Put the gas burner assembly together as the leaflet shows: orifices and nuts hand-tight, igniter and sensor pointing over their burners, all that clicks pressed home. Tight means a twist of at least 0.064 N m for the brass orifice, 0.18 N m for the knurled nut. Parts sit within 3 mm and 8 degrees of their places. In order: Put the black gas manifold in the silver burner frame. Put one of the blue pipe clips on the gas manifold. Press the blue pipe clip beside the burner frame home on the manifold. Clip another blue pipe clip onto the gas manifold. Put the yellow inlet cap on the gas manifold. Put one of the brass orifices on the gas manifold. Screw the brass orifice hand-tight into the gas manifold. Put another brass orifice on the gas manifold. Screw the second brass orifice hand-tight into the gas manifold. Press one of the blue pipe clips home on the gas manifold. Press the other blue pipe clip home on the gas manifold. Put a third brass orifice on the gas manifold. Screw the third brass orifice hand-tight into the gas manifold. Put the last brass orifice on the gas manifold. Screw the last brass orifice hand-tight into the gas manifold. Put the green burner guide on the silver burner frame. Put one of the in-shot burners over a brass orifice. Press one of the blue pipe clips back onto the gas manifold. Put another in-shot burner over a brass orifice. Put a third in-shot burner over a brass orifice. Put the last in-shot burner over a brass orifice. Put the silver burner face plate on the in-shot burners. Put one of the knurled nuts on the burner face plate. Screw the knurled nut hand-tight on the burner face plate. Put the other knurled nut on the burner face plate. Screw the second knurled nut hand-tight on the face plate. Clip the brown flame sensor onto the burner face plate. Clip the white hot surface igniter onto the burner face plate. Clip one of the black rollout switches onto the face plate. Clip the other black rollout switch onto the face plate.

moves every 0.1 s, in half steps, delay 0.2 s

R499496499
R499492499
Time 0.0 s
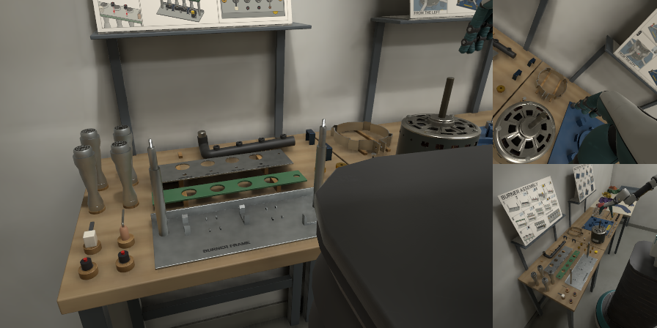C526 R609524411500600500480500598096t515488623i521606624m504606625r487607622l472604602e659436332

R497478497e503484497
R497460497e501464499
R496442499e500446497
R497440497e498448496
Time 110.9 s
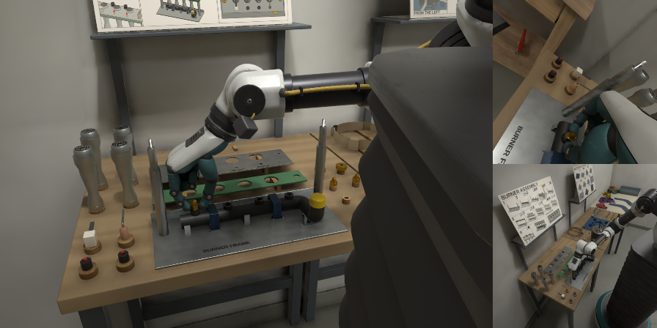C526 R475582380501600501402501479006t514531624i516561625m507544568r491540560l478540554e575521368

R500496497497406500500t501503501i499501500m499500506r500500506l501499505
R498494496497434500500
R498496496497474500500t501501500i500499500
R500498497500528500500t501505498i501493498m500500501r499501500
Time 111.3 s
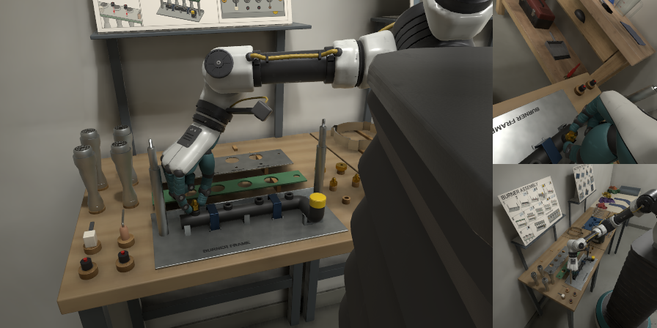C526 R475582380500600501433501426005t514532624i515562625m506544572r491540564l479539557e565516376

R501498499500568500500t501509497i502489497m500500497r500500497l500500498
R501498499500590500500t501511497i501490497r500500497l501500497
R501496499500596500500i501491497m500500497r500500497
R500498497501596501500t502509497m500500497r500500497l501501497
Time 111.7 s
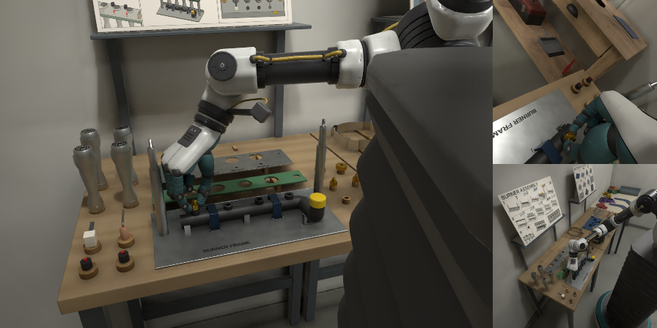C526 R475582381501600500418501443002t514534624i516559625m506544572r490540564l479539558e566516376

R500498497501598501500m500500497r500500497
R500498497501598501500m500500497r500500497l500500498
R499496499501602501500m500500497r500500497l500500498
R499498499503608500500
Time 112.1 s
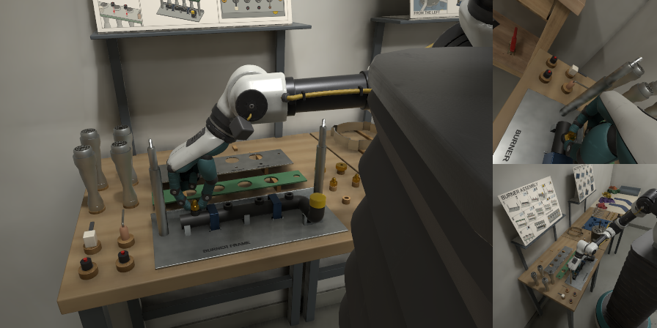C526 R475582381500600500400500503002t514534624i516558625m506544569r490540560l479540555e576521366

R499498499501616499500m500500497r500501498l500501498
R499498499501622499500
R499496499503612500500t502506498i501494498
R497496497503568500500t500501500i500499500m500500501r500499501l500499501
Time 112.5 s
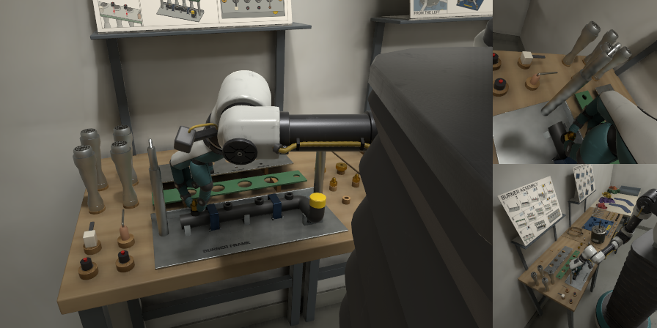C526 R475582381500600499427501568002t514534624i516558625m506544565r491540558l479540552e573531346

R497496497503512500500t500499500i500502500m500500502
R499496499501448499500t501499500
R500496500501406499500
R500496500500386500500
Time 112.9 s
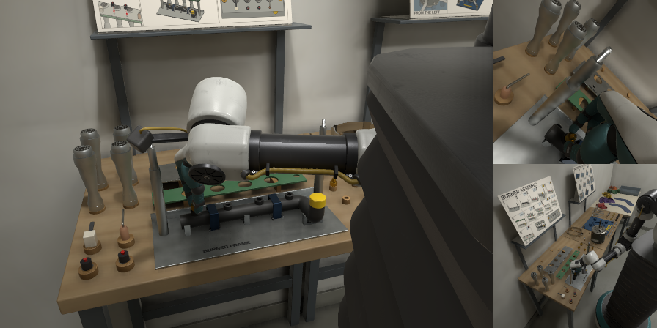C526 R475582381500600500457500590004t513532624i516559625m506544566r491540558l479540553e564535335

R499496499500382500500
R498496496500388500500t499501500
R498496496499396499500
R498496496497402500500
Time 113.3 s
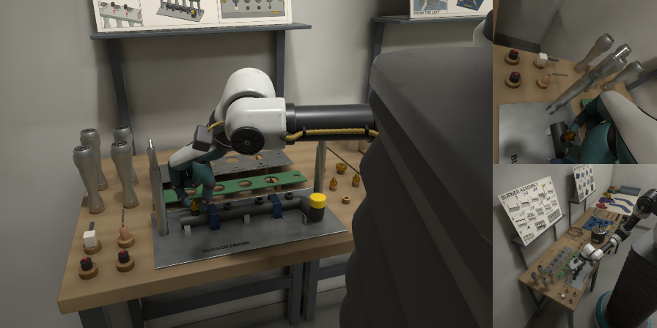C526 R475582381501600501406500534006t515531624i516561625m506544566r491539558l479539553e575529351

R497496497497402500500
R497496497497404500500
R499496499499404499500
R500496497497402500500
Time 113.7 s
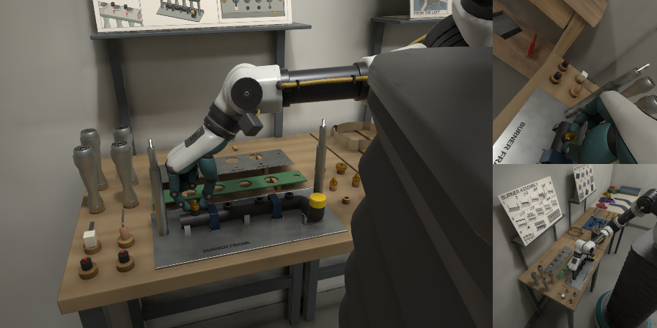C526 R475582380501600501405501469005t514532624i516561625m506544566r491539558l479539553e574519370

R500496497497420500500t501504499m500499507r499501507l500500506
Rt501508498i500495498m500499505r499501505l500500505
R500496497500508500500t502511497i501491497m500501500r500502500l500501501
R500498497500556500500m500500497r500500497l501501498
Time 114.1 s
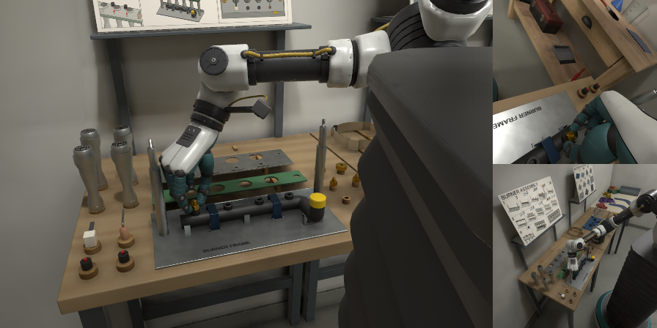C526 R475582380500600501436501423004t515533624i516561625m506543570r490540562l479539556e563516377

R500498497500584500500i501493498m500500497r500500497l501501498
R500496497500594500500m500500497r500500497l501501498
R499496499501596501500m500500497l500500498
R499498499501596501500i501492498m500500497r500501497l500500498
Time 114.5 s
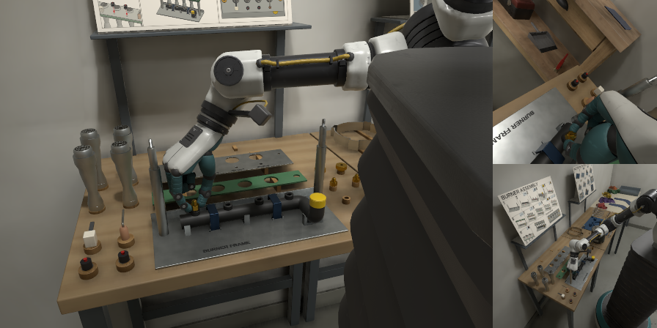C526 R475582380501600500413501451002t515534624i516560624m506544568r490541560l479540555e568516376

R497498497501596501500
R499498499501600501500t501509497m500501498l500501498
R499498499501608501500
R497498500503614500500m500501498r500501499
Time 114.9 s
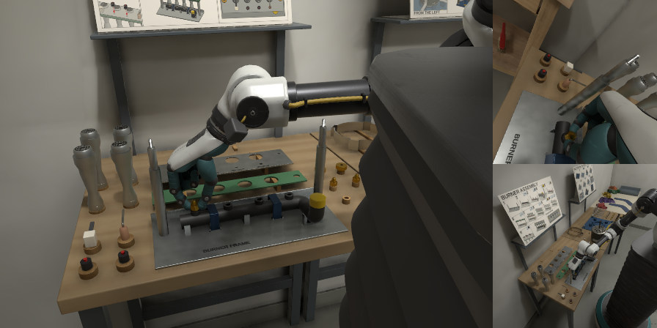C526 R475582380501600500401501512002t515534624i516559624m507544565r490541557l479541553e576523364

R497498500503618500500
R499498499501618499500t501508498i501494498
R497498497501586499500t500504499i500497499m500500501
Rt500499500i500501500r500499500
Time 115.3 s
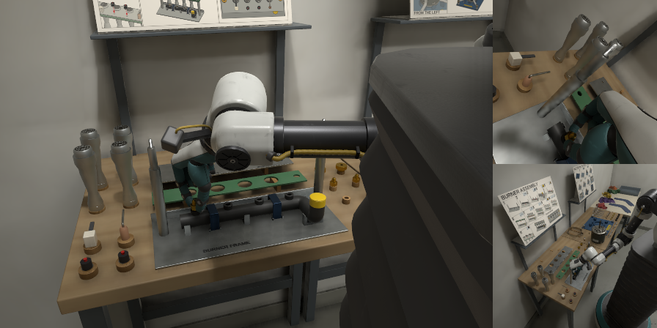C526 R475582381500600500436500577003t515534624i516559624m507545562r490542556l478541551e571532343

R497496500t501499500i500501500
R500496500i500501500
hold
hold
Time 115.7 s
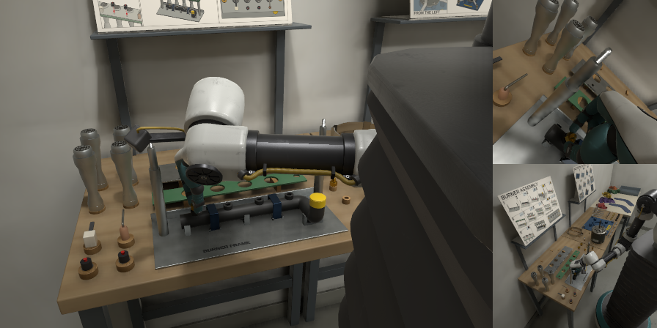C526 R475582381500600500459500591005t513532624i516560625m507545563r490541556l478541551e563535335

hold
R499498499500454500500
R499498499500408500500
R501498499500382500500t501502499
R501496499500382500500
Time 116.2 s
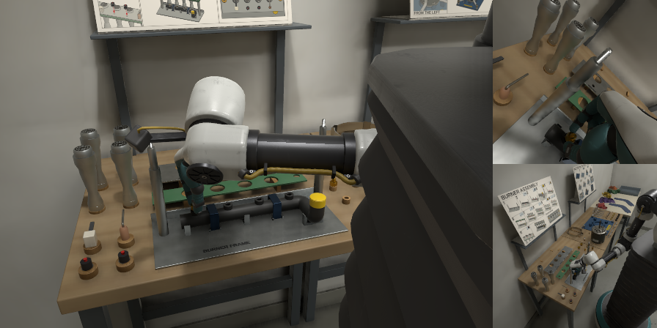C526 R475582381500600500452500588006t514532624i516561625m507545564r490541556l478541551e564534336

R500496497500388500500
R497496497499394501500i500499500
R497496497499398501500
R498496496499402501500
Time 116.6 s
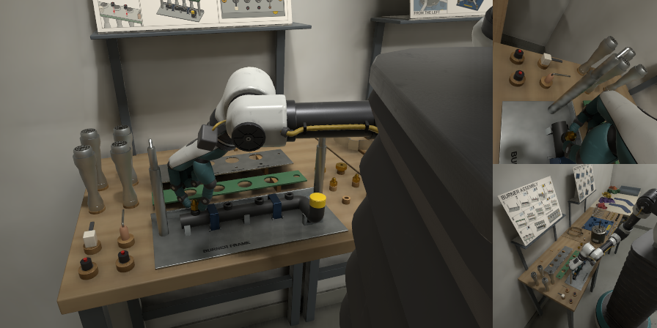C526 R475582381501600501405501530006t515532623i516562625m507545564r490541556l478541551e576527355

R500496497497404500500
R500496497499404499500
R499496499499402499500
R498496496497414500500t500499501i500499500m500498511r500499509l501498508
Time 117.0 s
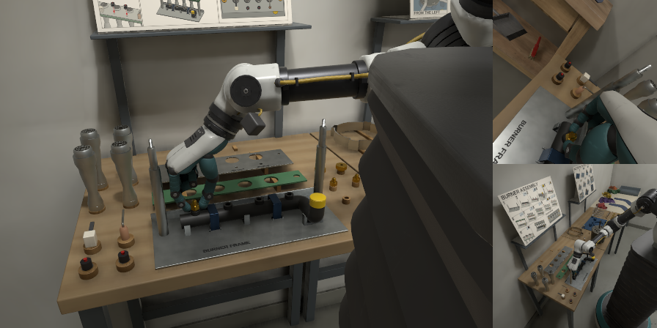C526 R475582380500600501404501473005t515533623i516561625m507545564r490541556l478541551e573518372

R497496497497448500500t500503500i501495499m500498509r500499508l501498507
R500496497497496500500t500509498i501491497m500500503r499500503l500499502
R501498499500546500500t500508498i501493498m500500497r500500497
R501498499500580500500t500505499i500497499r500500497l501500498
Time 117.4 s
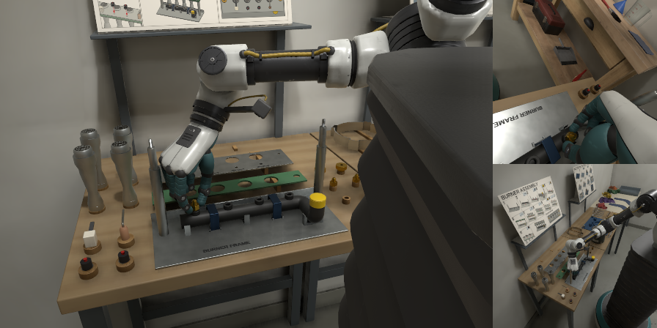C526 R475582380500600501437501422005t515532624i516560625m507543572r491540563l479539557e562517376

R501498499500594500500m500500497r500500497l501501498
R500498497501596501500t501505499i501496499r500501498
R499498499501596501500t501506498i501493498m500500497r500501498l500501498
R499498499501596501500t501507498i501492498m500500497r500501498l500500498
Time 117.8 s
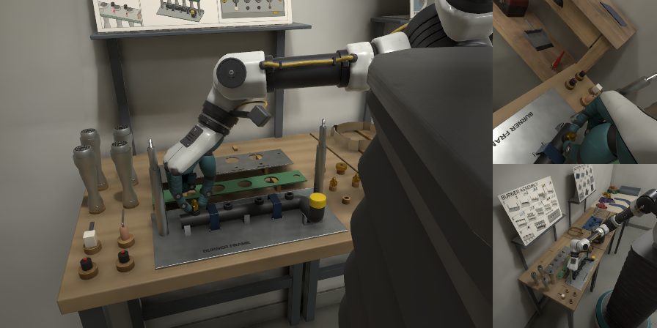C526 R475582380501600500410501455003t515533624i516560625m507543568r490540560l479540555e571517375

R499498499501598501500t502508497i501491497l500500498
R499498499503604500500t502509497m500501498r499501498l500501498
R499498499503610500500
R499498499501616499500i501491497m500501498r500501499l500501499
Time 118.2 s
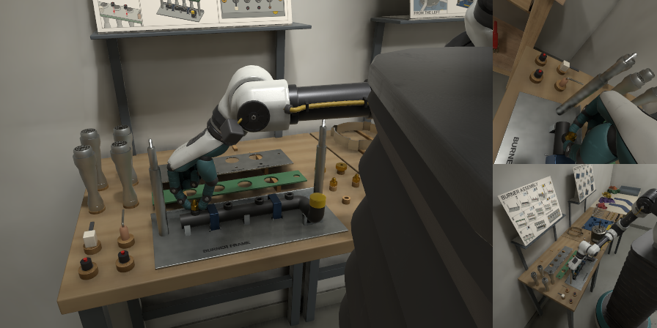C526 R475582381500600500400500510003t515533624i516559625m507544565r490541558l479541553e577525360

R499498499501622499500t501509498r500501499
R499498499501596499500t500504499i501496499m499500500
Rt499500500i500501500m500500501r500499500
R500496500501484499500t500499500
